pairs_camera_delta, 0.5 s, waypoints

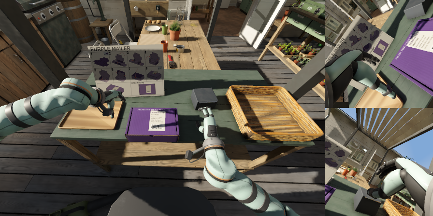R 149 35 493, -13 -29 95, 21 -94 -25, 40, tips 13 13 104, 18 66 105, 3 65 105. L -190 -3 524, 2 59 81, -30 77 -56, 80, tips 13 7 104, 18 -85 105, 3 -85 105. Base. Head 0 45. Camera 578, 0 -63 -78

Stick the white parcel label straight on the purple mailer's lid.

R: position x=+0 y=+0 z=+0 rotation rx=+0.0 ry=+0.1 rz=+0.0 grip=+1 thumb thumb_x=+0 thumb_y=+0 thumb_z=+0 index index_x=+0 index_y=+0 index_z=+0 middle middle_x=+0 middle_y=+0 middle_z=+0 | L: position x=-8 y=-2 z=+0 rotation rx=-0.1 ry=-0.2 rz=+0.0 grip=-1 thumb thumb_x=+0 thumb_y=+0 thumb_z=+0 index index_x=+0 index_y=+0 index_z=+0 middle middle_x=+1 middle_y=+0 middle_z=+0 | base forward=+0 left=+0 turn_left=+0.0 | head pan=+0.1 tilt=+0.0
